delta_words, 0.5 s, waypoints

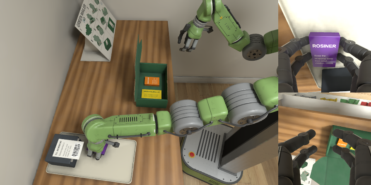R 234 664 736, -24 96 10, 10 13 -99, 32, tips 19 -24 146, 18 24 147, -18 24 146, -18 -24 146. L -183 839 254, -13 99 4, -28 0 -96, 50, tips 19 32 146, 18 -34 146, -18 -33 147, -18 33 147. Base. Camera 867, 0 83 55, 100 0 0

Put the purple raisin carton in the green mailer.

R right 1 open 1t500500500i500500500m500500500r500500500 L right 37 up 84 away 3 tipaway 1 ccw 1 tipleft 3 close 14t500492498i500511498m500512498r500489498 B500500500
